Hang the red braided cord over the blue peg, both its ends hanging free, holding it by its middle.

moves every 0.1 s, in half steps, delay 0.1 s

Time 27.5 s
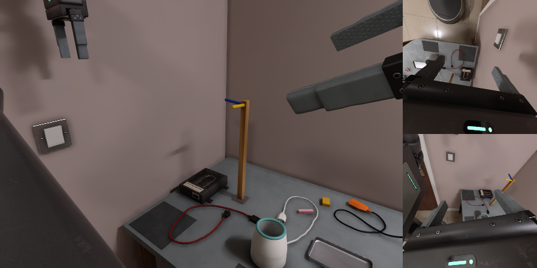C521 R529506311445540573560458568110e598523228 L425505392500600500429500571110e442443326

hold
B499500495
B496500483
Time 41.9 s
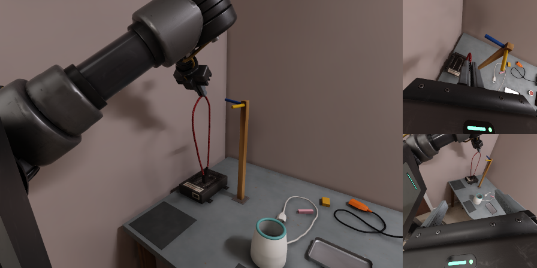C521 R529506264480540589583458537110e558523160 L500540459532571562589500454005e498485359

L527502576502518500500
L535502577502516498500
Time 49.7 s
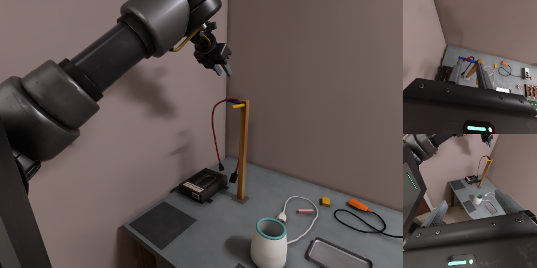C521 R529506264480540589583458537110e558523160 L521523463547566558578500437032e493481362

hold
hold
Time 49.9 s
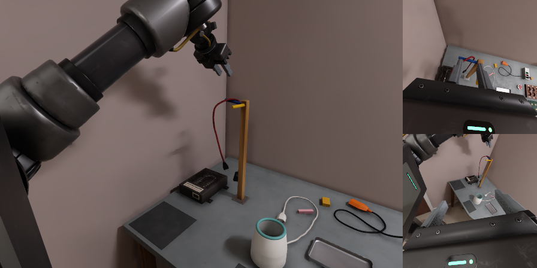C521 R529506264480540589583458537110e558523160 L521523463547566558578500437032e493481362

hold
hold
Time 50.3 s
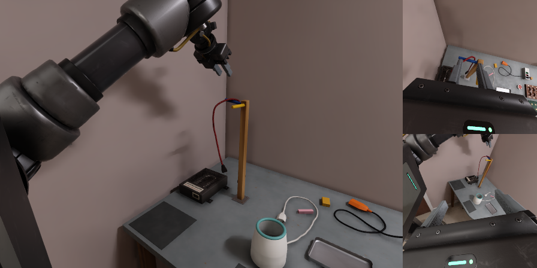C521 R529506264480540589583458537110e558523160 L521523463547566558578500437032e493481362

hold
hold
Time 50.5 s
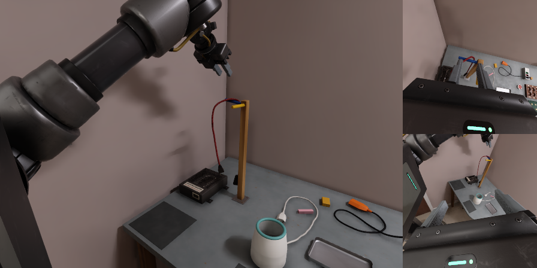C521 R529506264480540589583458537110e558523160 L521523463547566558578500437032e493481362

hold
hold
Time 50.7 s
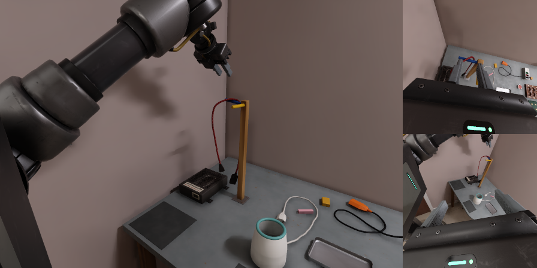C521 R529506264480540589583458537110e558523160 L521523463547566558578500437032e493481362

hold
hold
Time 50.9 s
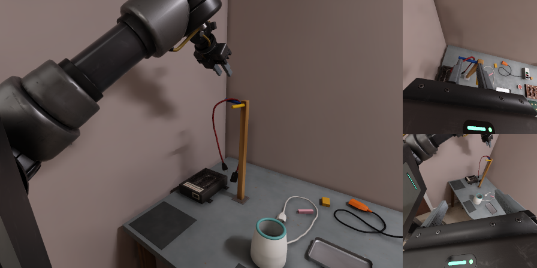C521 R529506264480540589583458537110e558523160 L521523463547566558578500437032e493481362

hold
hold
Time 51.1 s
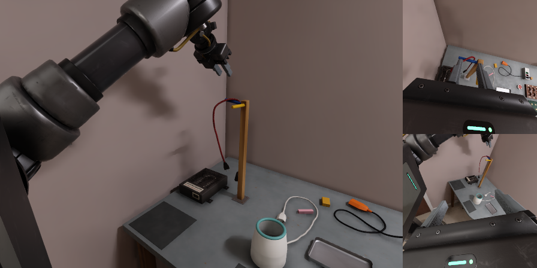C521 R529506264480540589583458537110e558523160 L521523463547566558578500437032e493481362

hold
hold
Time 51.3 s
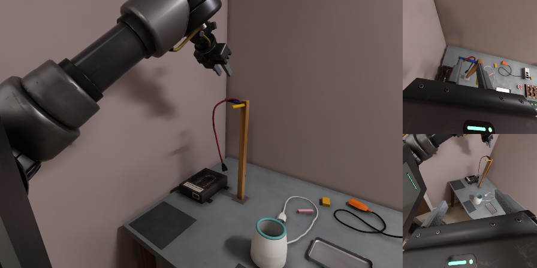C521 R529506264480540589583458537110e558523160 L521523463547566558578500437032e493481362

hold
hold
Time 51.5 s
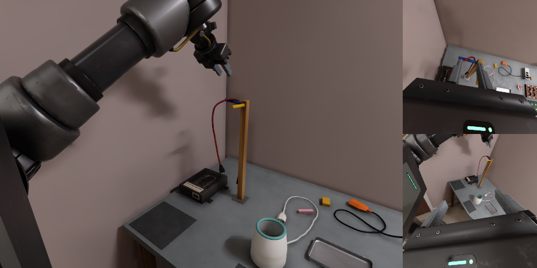C521 R529506264480540589583458537110e558523160 L521523463547566558578500437032e493481362

hold
hold
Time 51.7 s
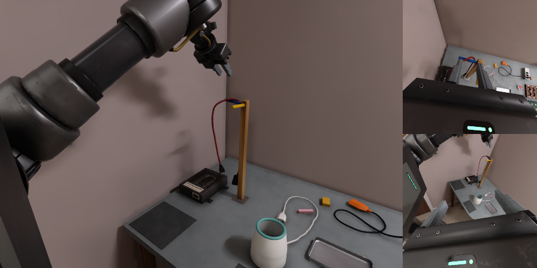C521 R529506264480540589583458537110e558523160 L521523463547566558578500437032e493481362

hold
hold
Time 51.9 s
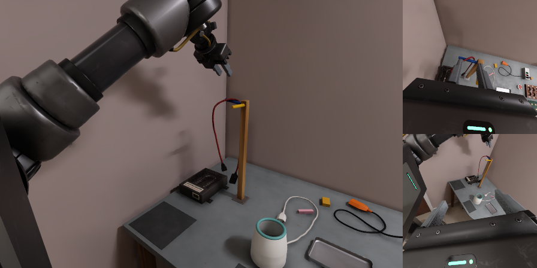C521 R529506264480540589583458537110e558523160 L521523463547566558578500437032e493481362

hold
hold
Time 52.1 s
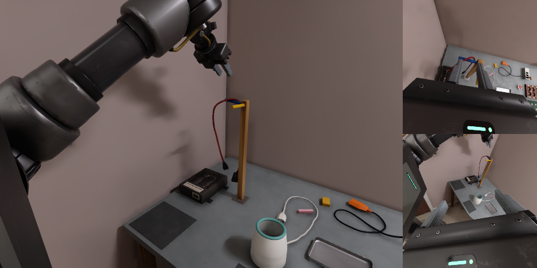C521 R529506264480540589583458537110e558523160 L521523463547566558578500437032e493481362

hold
hold
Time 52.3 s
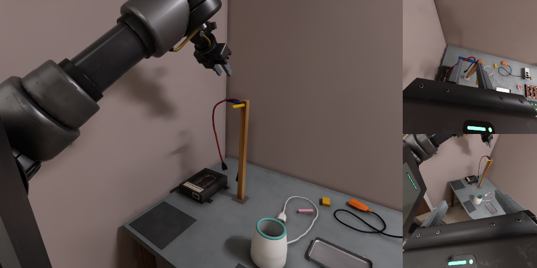C521 R529506264480540589583458537110e558523160 L521523463547566558578500437032e493481362

hold
hold
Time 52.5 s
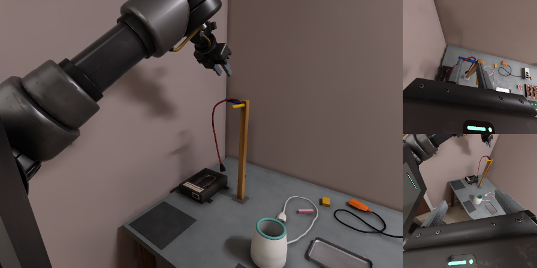C521 R529506264480540589583458537110e558523160 L521523463547566558578500437032e493481362

hold
hold
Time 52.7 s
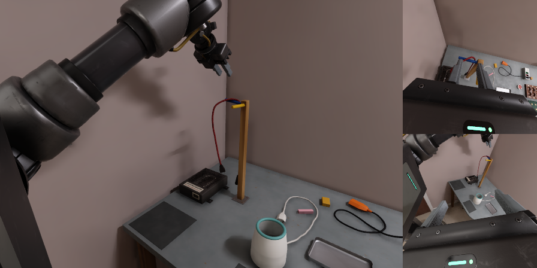C521 R529506264480540589583458537110e558523160 L521523463547566558578500437032e493481362

hold
hold
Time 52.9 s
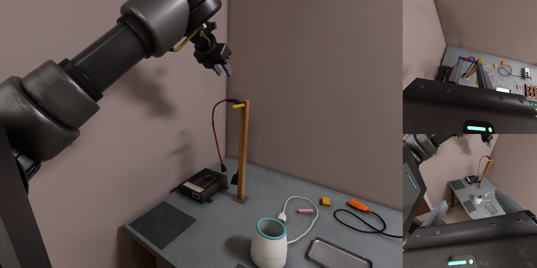C521 R529506264480540589583458537110e558523160 L521523463547566558578500437032e493481362

hold
hold
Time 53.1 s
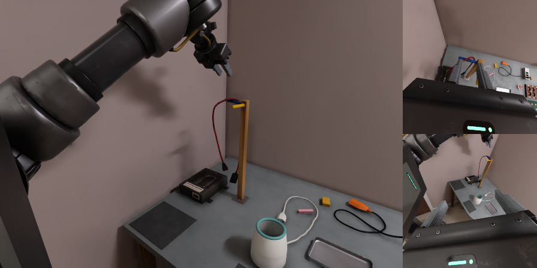C521 R529506264480540589583458537110e558523160 L521523463547566558578500437032e493481362

hold
hold
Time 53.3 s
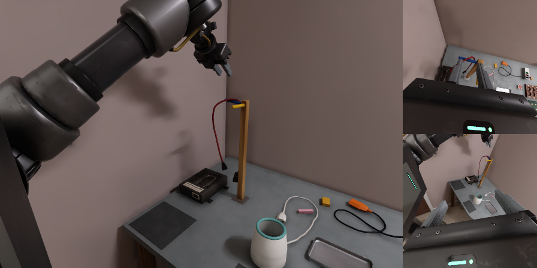C521 R529506264480540589583458537110e558523160 L521523463547566558578500437032e493481362

hold
hold
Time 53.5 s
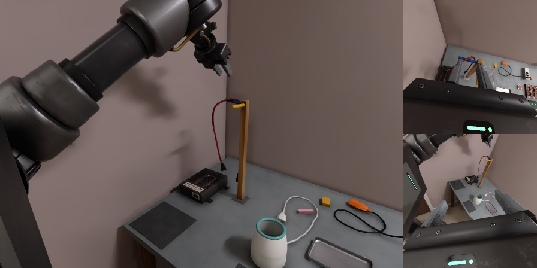C521 R529506264480540589583458537110e558523160 L521523463547566558578500437032e493481362

hold
hold
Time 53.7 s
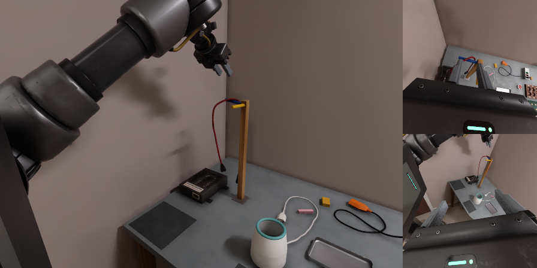C521 R529506264480540589583458537110e558523160 L521523463547566558578500437032e493481362

hold
hold
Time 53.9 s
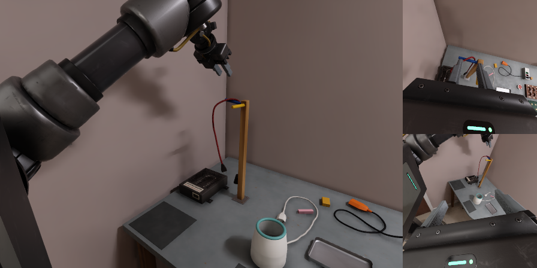C521 R529506264480540589583458537110e558523160 L521523463547566558578500437032e493481362

hold
hold
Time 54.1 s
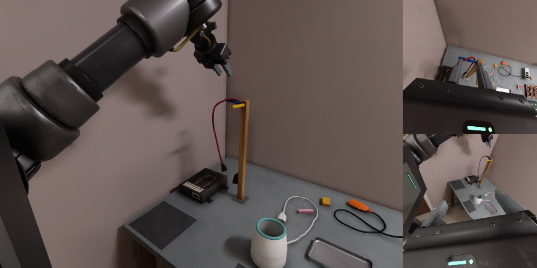C521 R529506264480540589583458537110e558523160 L521523463547566558578500437032e493481362

hold
hold
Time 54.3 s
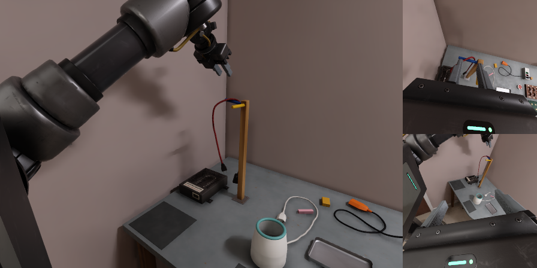C521 R529506264480540589583458537110e558523160 L521523463547566558578500437032e493481362

hold
hold
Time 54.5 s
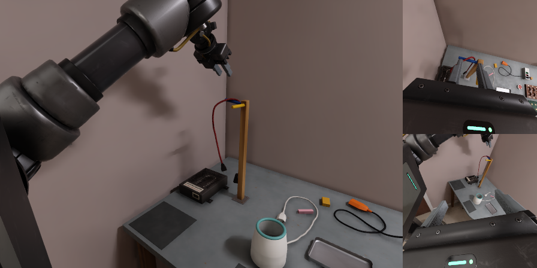C521 R529506264480540589583458537110e558523160 L521523463547566558578500437032e493481362

hold
hold
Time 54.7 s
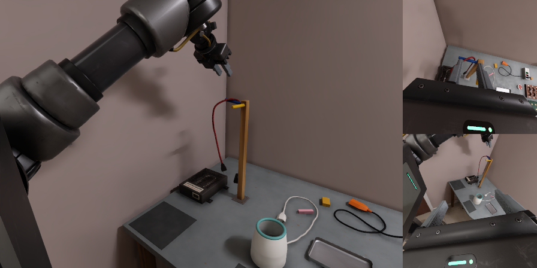C521 R529506264480540589583458537110e558523160 L521523463547566558578500437032e493481362

hold
hold
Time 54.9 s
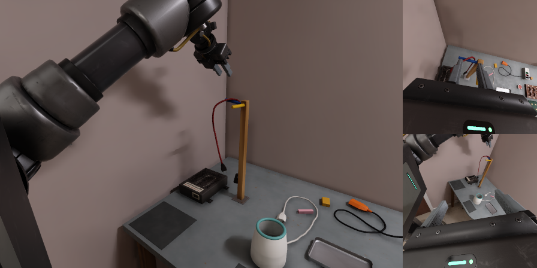C521 R529506264480540589583458537110e558523160 L521523463547566558578500437032e493481362

hold
hold
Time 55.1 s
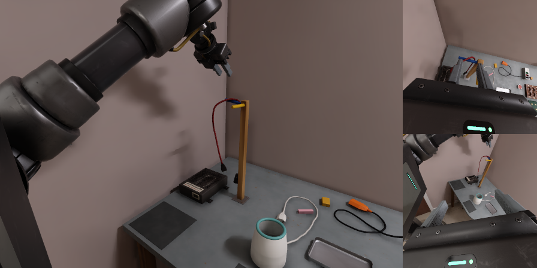C521 R529506264480540589583458537110e558523160 L521523463547566558578500437032e493481362

hold
hold
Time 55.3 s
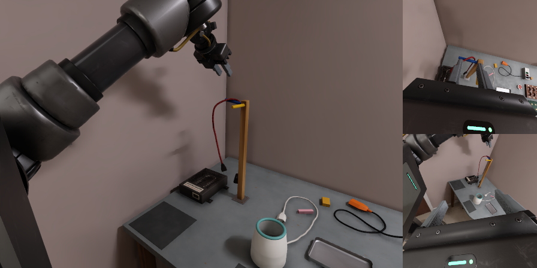C521 R529506264480540589583458537110e558523160 L521523463547566558578500437032e493481362

done
